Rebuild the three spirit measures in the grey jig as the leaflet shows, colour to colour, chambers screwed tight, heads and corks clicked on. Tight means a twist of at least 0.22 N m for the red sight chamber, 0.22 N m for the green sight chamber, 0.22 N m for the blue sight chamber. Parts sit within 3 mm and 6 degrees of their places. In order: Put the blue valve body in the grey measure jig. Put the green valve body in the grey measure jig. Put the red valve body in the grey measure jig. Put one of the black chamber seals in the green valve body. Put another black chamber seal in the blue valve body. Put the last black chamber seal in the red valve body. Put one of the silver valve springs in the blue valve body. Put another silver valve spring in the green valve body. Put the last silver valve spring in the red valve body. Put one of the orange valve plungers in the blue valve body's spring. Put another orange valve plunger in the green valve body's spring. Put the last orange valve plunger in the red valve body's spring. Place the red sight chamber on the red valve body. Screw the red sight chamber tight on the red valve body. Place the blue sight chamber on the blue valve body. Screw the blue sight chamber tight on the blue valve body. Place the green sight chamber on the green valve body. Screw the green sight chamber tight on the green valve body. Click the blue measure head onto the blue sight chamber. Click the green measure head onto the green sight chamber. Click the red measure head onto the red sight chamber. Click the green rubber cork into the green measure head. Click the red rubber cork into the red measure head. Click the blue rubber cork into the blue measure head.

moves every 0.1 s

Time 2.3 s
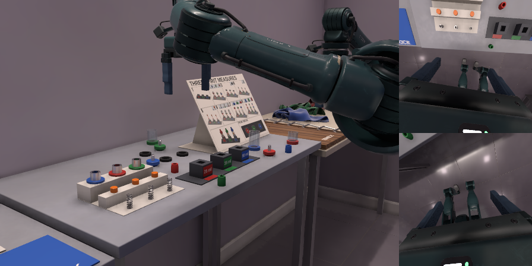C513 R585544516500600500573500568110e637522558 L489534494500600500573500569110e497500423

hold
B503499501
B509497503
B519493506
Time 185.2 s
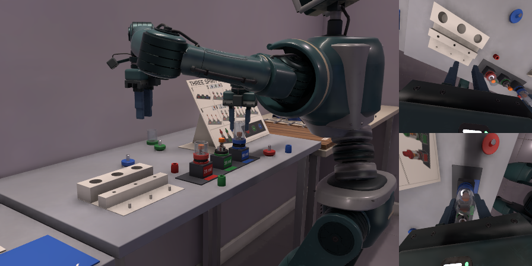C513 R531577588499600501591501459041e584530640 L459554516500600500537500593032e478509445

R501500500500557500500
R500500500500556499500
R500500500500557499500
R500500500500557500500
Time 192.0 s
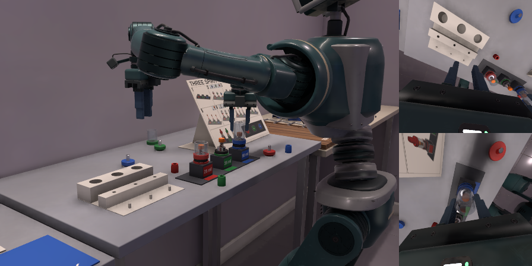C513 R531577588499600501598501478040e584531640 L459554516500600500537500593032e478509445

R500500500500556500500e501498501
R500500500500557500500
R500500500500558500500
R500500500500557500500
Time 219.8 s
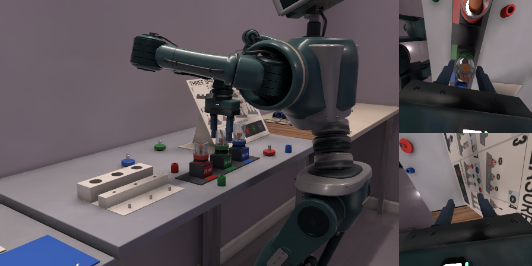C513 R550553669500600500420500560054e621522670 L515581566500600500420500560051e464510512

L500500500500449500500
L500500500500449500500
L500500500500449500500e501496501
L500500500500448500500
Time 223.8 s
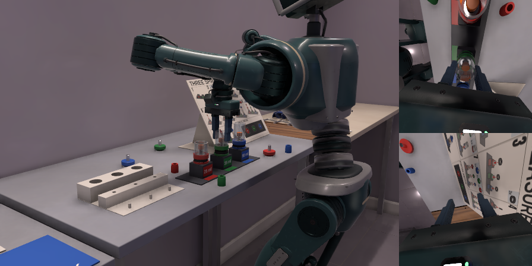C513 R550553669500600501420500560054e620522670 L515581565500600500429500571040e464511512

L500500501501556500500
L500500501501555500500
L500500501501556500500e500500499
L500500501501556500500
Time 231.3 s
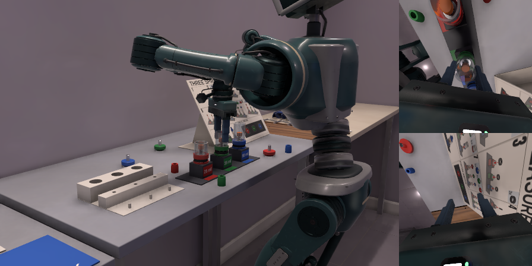C513 R550553669500600500420500560054e621522670 L515581565500600500468500595041e464511513

L500500501501557500500
L500500501500557500500
L501500501500556500500e500501501
L501500501500557500500
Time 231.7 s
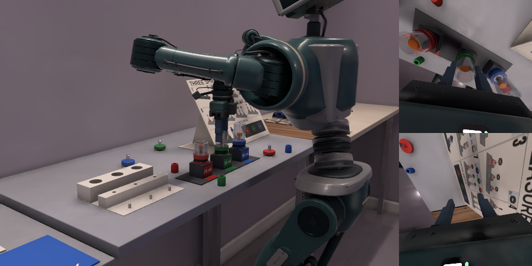C513 R550553669500600500420500560054e621522670 L515581565499600500547501588041e464512513

L501500501501557499500
L500500501500558499500e500501499
L501500501500557499500
L501500501500557500500
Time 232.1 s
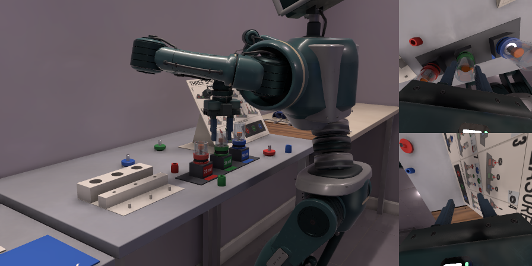C513 R550553669500600500420500560054e620522670 L514582565499600500597501525041e464512513

L501500500501556500500e500502499
L501500500501556499500
L500500500500554499515e500499498
L500500500500534500510
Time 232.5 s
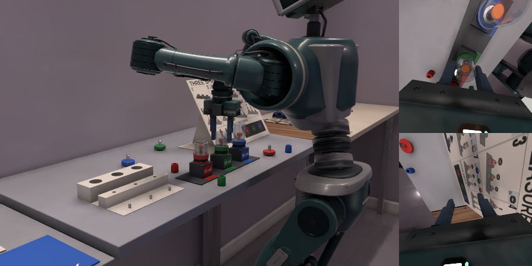C513 R550553669500600500420500560054e621522670 L515582566500600500587501451048e463513512

L500500500500514500500
hold
L500500500500496500500
L500500500500477500500
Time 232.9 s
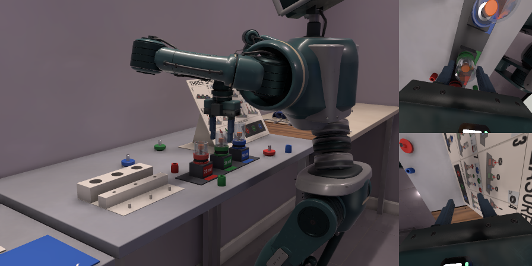C513 R550553669500600500420500560054e620522670 L515582566499600501587501451051e464513512

L500500500500456500500
L500500500500445500500
L500500500500443500500e500497500
L500500500500444500500
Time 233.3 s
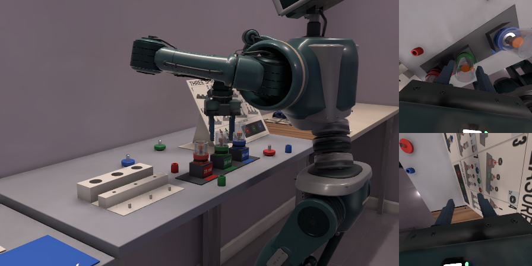C513 R550553669500600500420500560054e620522670 L515582566499600500597500526051e464513513

L500500500500443500500
L500500500500443500500
L500500500501443500500e500497499
L500500500501443500500
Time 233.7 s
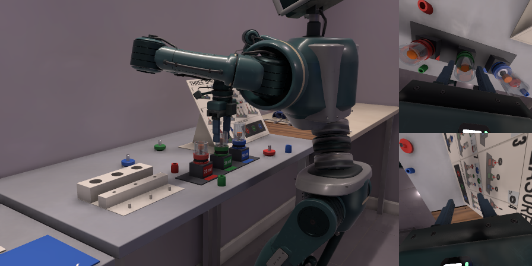C513 R550553669500600500420500560054e621522670 L515582566499600501548500588051e464512513

L500500500500444500500
L500500500500442499500e501499500
L500500500500443499500
L500500500500444500500
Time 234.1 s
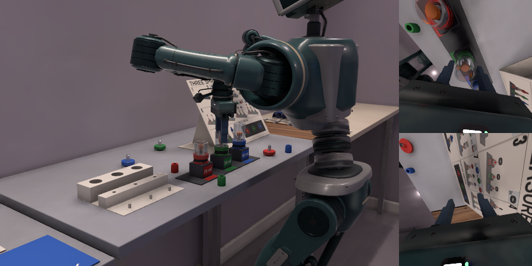C513 R550553669500600500420500560054e621522670 L515582565500600500468500595051e464511512

L500500500500443500500e501497501
L500500500500443500500
L500500500500444500500
L500500500500443500500
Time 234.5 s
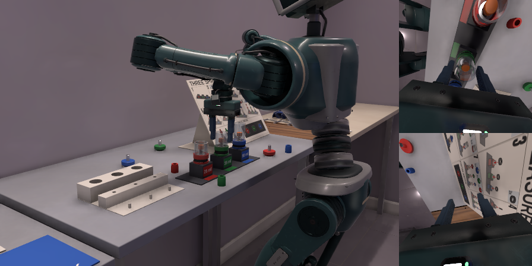C513 R550553669500600500420500560054e621522670 L515582565500600500409500542051e464511512

L500500500500443500500e501497500
L500500500500443500500
L500500500500443501500
L500500500500444500500
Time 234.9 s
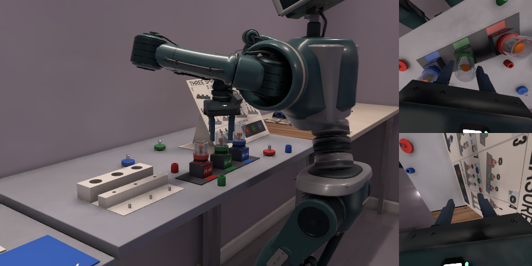C513 R550553669500600500420500560054e620522670 L515582565500600500407500462051e464510512

L500500500500444500500e501497501
L500500500500443500500
L500500500500443500500
L500500500500444500500
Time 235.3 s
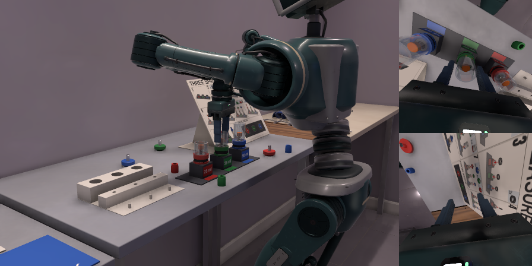C513 R550553669500600500420500560054e620522670 L515582565500600501464500407051e464509512

L500500500500444500500e501496501
L500500500500442500500
L500500500500447500500
L500500500500466500500
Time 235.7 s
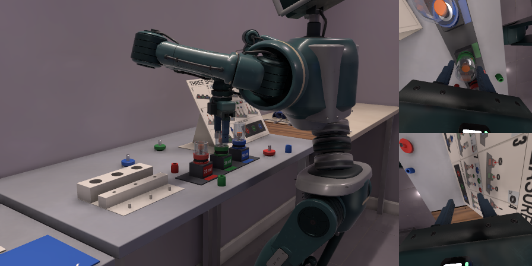C513 R550553669500600500420500560054e620522670 L515582565500600501539501408051e464508513

L500500500500487500500
hold
L501500500500500500460
L500500500500501500460
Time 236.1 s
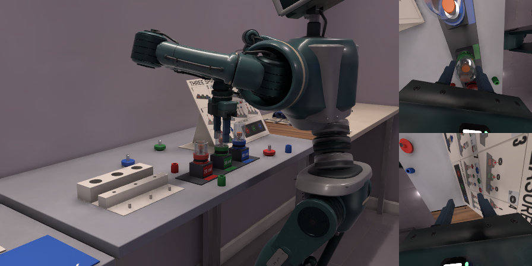C513 R550553669500600500420500560054e620522670 L515582565500600501544501410042e464508513

L500500500500501500460
L500500500500500500490
L500500500500500500490
L500500500500500500490
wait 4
L500500500500523500500
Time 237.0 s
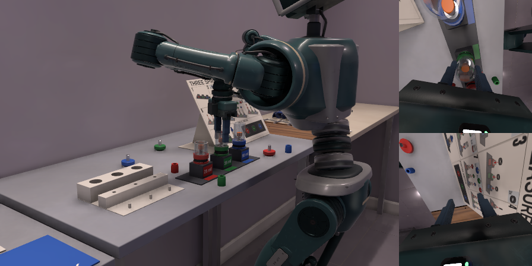C513 R550553669500600500420500560054e620522670 L515582565500600501544501410041e464509513

L500500500500545500500e500499500
L500500500500556500500
L500500500500557500500
L499500501500557500500
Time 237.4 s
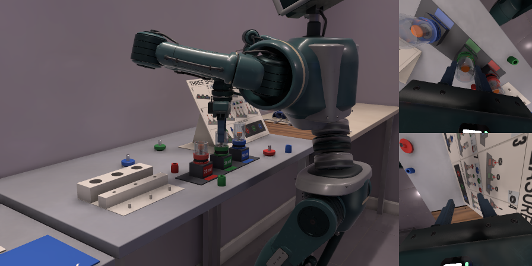C513 R550553669500600500420500560054e621522670 L515582565500600500474500403041e464509513

L499500501500557500500e500500500
L499500501500557500500
L500500501501557501500
L500500501501556501500
